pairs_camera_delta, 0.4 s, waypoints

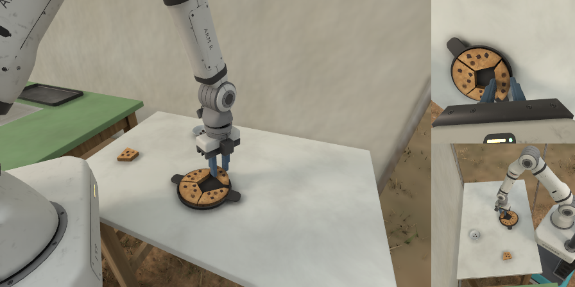R 11 73 641, 3 83 56, 81 -35 47, 30. Base. Camera 469, -3 -83 -56

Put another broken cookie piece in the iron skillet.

position x=+1 y=+2 z=+3 rotation rx=+0.2 ry=+0.3 rz=-0.1 grip=-6 | base forward=+0 left=+0 turn_left=+0.0
